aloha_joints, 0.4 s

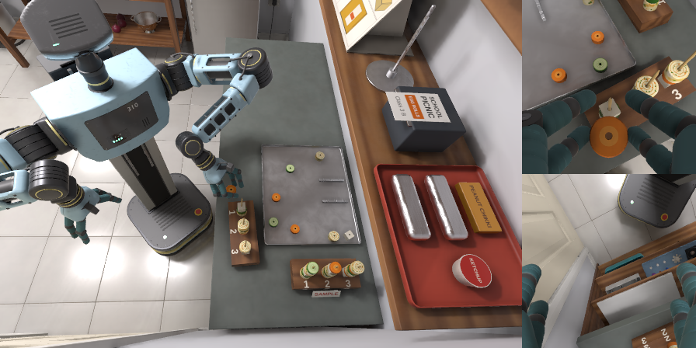R joints 143 70 -116 138 -61 93 133, 302 -220 273, 0 0 -100, -39 92 0, 112, tips 19 -66 131, 19 66 131, -19 66 131, -19 -66 131. L joints 116 36 -113 129 -115 89 27, 463 146 209, 59 26 -77, 40 -92 0, 24, tips 19 21 130, 19 -19 130, -19 -24 131, -19 24 131. Torso joints 736. Base. Camera 765 -105 1027, -31 38 -87, 68 73 8
[2.022, 0.634, -1.972, 2.256, -2.006, 1.549, 0.473, 0.21, 0.019, 0.021, 0.130, 0.019, -0.019, 0.130, -0.019, -0.024, 0.131, -0.019, 0.024, 0.131, 2.498, 1.217, -2.033, 2.417, -1.060, 1.632, 2.313, 1.00, 0.019, -0.066, 0.131, 0.019, 0.066, 0.131, -0.019, 0.066, 0.131, -0.019, -0.066, 0.131, 0.736, 0.000, 0.000, 0.000]

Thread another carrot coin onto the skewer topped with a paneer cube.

[2.008, 0.659, -1.992, 2.169, -2.033, 1.493, 0.382, 0.21, 0.019, 0.021, 0.130, 0.019, -0.018, 0.130, -0.019, -0.019, 0.130, -0.019, 0.019, 0.130, 2.497, 1.216, -2.033, 2.415, -1.061, 1.631, 2.313, 1.00, 0.019, -0.066, 0.131, 0.019, 0.066, 0.131, -0.019, 0.066, 0.131, -0.019, -0.066, 0.131, 0.736, 0.000, 0.000, 0.000]
